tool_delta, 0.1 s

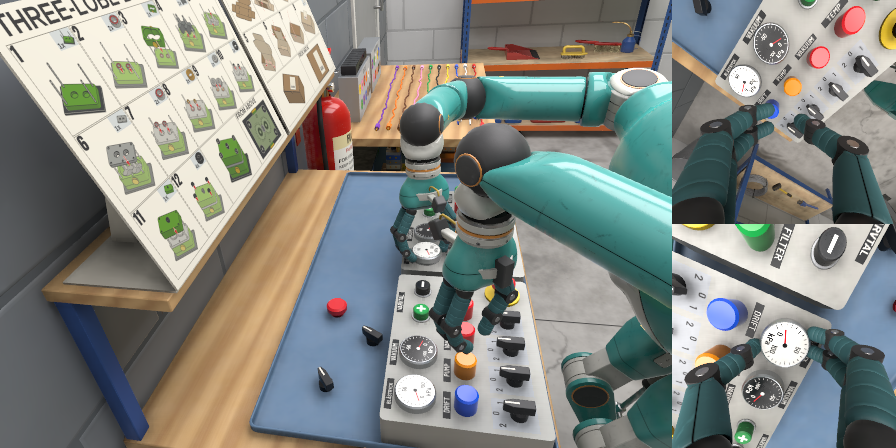R 128 535 726, 4 99 -15, -97 0 -25, 48, tips 0 -33 145, 12 33 146, -12 32 146. L 136 447 429, 0 100 0, 89 0 45, 21, tips 0 20 145, 12 -18 147, -12 -19 147. Base. Camera 1435, -4 54 84, 100 8 0

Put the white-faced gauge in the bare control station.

R501499500500500500487t500500500i500501500m500501500 L500500500500500500501t500500500i500500500m500500500
